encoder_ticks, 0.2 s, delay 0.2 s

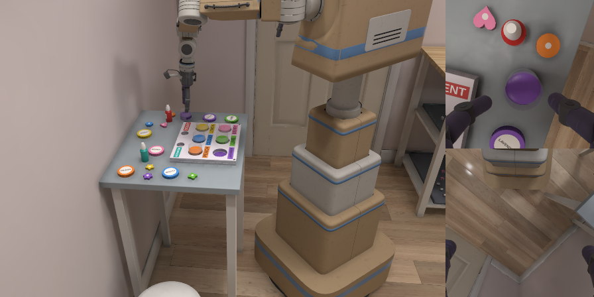R joints 118 -14 -89 90 -84 26 105, 284 29 1096, 0 0 -100, 0 100 0, 126, tips 0 -74 146, 0 74 147. L joints 89 49 -122 79 -58 -1 -79, 403 459 843, 2 10 -99, 93 -36 -1, 58, tips 0 37 146, 0 -37 147. Torso joints 563. Base. Camera -893 1078 1559, 72 -44 -54, -53 -85 -2
3388,1888,1031,3068,1098,2347,3248,126,0,-74,146,0,74,147,3062,2602,655,2949,1383,2040,1152,58,0,37,146,0,-37,147,563,0,0,2048

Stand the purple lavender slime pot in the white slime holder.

3389,1887,1031,3068,1097,2348,3248,126,0,-74,146,0,74,147,3051,2600,659,2925,1397,2052,1128,58,0,38,146,0,-37,147,563,0,0,2048
